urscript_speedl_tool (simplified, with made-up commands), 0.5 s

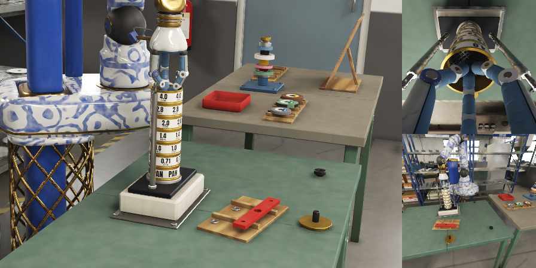R -67 344 1578, 0 100 0, 74 0 68, 5, tips 0 -9 147, 11 7 147, -9 5 146. Base. Camera 1384, 1 28 96, 100 -4 0

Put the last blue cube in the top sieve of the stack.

speedl(in_tool([0.000, 0.001, 0.003, 0.00, 0.00, 0.00]), a=5)
rq_move(255)
set_thumb([0.000, -0.011, 0.004])
set_index([0.007, 0.004, 0.003])
set_middle([-0.008, 0.004, 0.003])
set_base([0.000, 0.000, 0.000])
